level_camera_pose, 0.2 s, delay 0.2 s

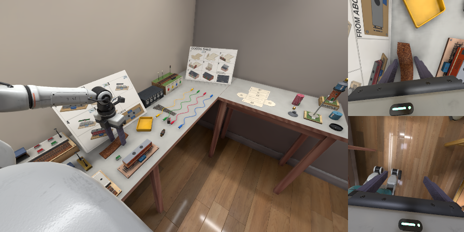R 385 177 -32, 0 100 0, 80 0 -60, 128. L -281 542 477, 0 100 0, 93 0 -36, 58. Base. Head 37 39. Camera 554, 0 63 78, 100 0 0
R596544242500600500580500440128 L430636369500600500593500464058 B500500500 E500500

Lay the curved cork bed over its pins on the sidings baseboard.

L430635369500600500593500464044
